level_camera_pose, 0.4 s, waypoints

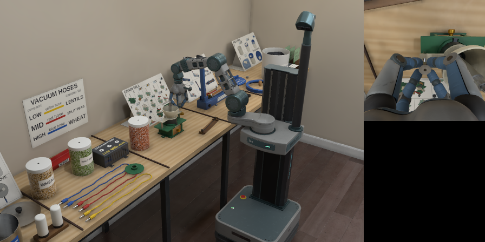R -34 1111 2457, 1 100 0, -99 1 -15, 21, tips 0 -18 157, 20 0 157, 0 21 157, -19 0 157. Base. Camera 1280, -1 45 89, 100 1 0
R491778864501600500401501485021t500500500i500500500m500500500r500500500 B500500500

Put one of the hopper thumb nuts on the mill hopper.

R491778864500600500401500486006t500510495i486501493m499485494r516501492
